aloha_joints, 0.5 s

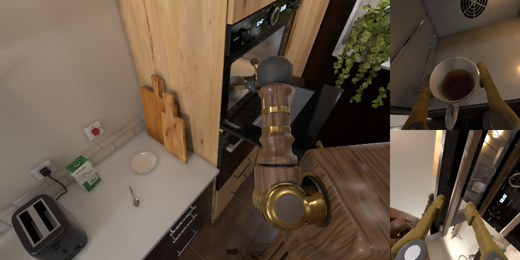R joints 52 29 59 74 -112 106 72, 414 -121 1143, 37 48 79, 56 57 -60, 44. L joints 130 -5 26 81 -95 -67 -57, 654 206 1346, 61 65 -44, 73 -68 1, 87. Torso joints 653. Camera -158 437 1901, 69 -3 -72, -8 -100 -4
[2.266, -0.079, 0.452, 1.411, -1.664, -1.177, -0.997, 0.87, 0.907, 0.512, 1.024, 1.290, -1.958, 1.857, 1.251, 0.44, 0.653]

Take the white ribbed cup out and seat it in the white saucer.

[2.447, -0.151, 0.577, 1.780, -1.532, -1.349, -0.718, 0.77, 0.907, 0.512, 1.024, 1.291, -1.958, 1.857, 1.250, 0.44, 0.653]
